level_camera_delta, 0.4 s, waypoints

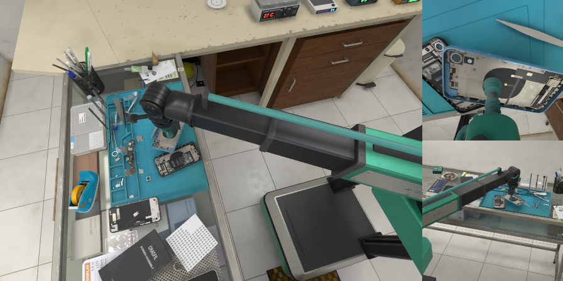R -129 608 308, 0 100 0, -22 0 97, 0. Camera 650, 1 90 43, 100 -1 0

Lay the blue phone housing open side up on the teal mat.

R491512532500507500500
